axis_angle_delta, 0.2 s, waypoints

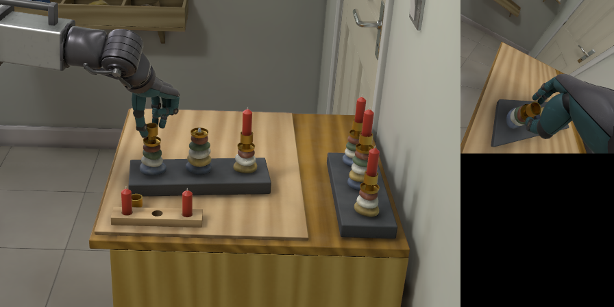R 663 -47 949, 0 -1 -100, 58 82 -1, 37, tips 15 21 122, 24 73 123, 7 74 123, -8 31 77, -18 32 69. Base. Camera 639 -1483 1667, 12 87 -48, 99 -12 3

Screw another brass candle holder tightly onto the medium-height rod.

position: 0.0 0.0 0.0; rotation: 0.01 0.01 1.00 22.9; gripper: 3.8; thumb: 0.0 0.0 0.0; index: 0.0 -0.1 0.0; middle: 0.0 0.0 0.0; ring: 0.0 0.0 0.0; little: 0.0 0.1 0.2
base: 0.0 0.0 0.0
